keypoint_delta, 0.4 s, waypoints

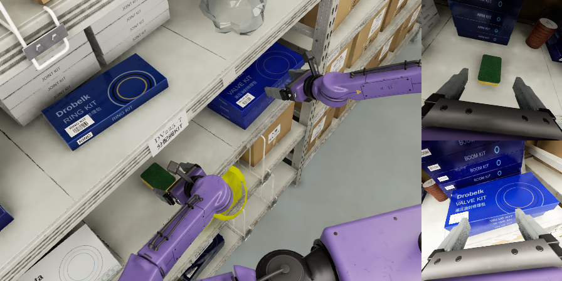R 146 864 824, -57 51 65, 75 0 66, 94. L -183 912 526, -61 58 54, 66 -1 75, 94. Camera 1900, -7 81 58, 100 8 0

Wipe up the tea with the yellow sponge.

R506499492501500499500500499 L506496494499500499499500499
